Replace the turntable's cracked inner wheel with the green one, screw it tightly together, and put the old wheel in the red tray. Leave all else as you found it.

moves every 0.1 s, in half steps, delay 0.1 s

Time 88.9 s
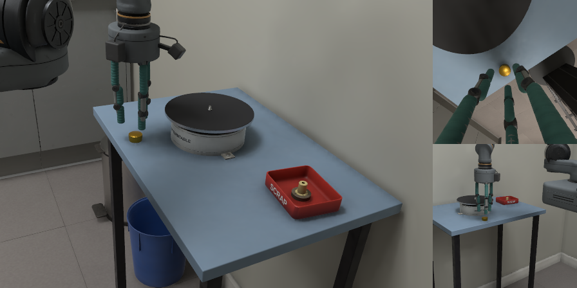C529 R464606463500600499555500417046e456483433

R500530502
R500522500
R500520498
R500514500
hold
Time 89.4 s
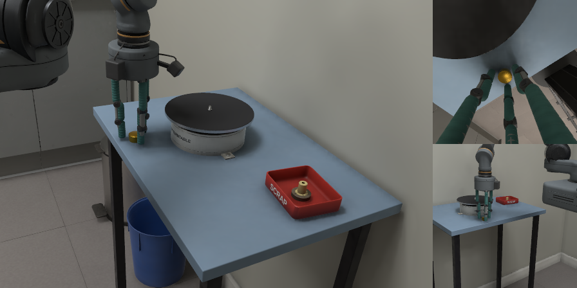C529 R464615463500600500555500417042e457489438

hold
R500498500500500500480
hold
hold
hold
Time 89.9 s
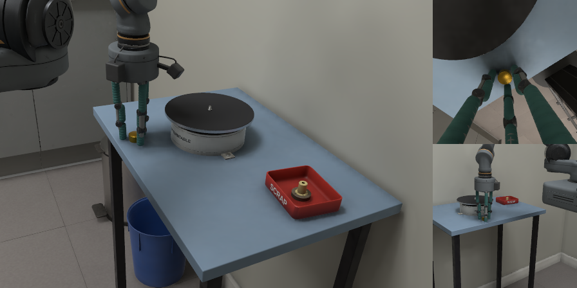C529 R464616463500600500555500417034e457489438

hold
hold
R500500500500500500492
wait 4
R500490500
R500476500
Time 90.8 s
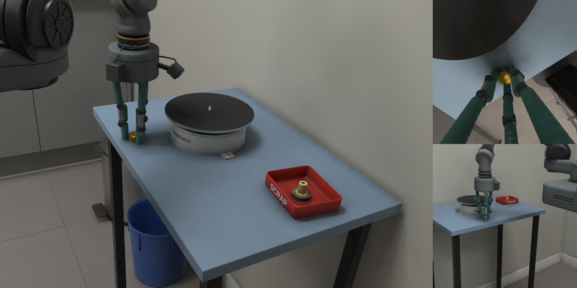C529 R464616463500600500555500417028e457489438

R500448500
R502422500
R510404501500502500500
R525404503500504500500
R558432512498510500500
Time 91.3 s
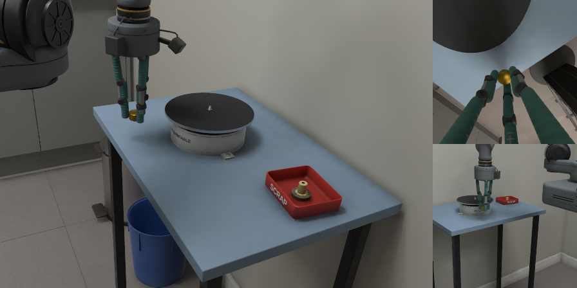C529 R465600464500600501555501416028e455479428

R589466519498516500500
R607490523498518500500
R611500524500518500500
R609500522502520498500
R603502521502518498500
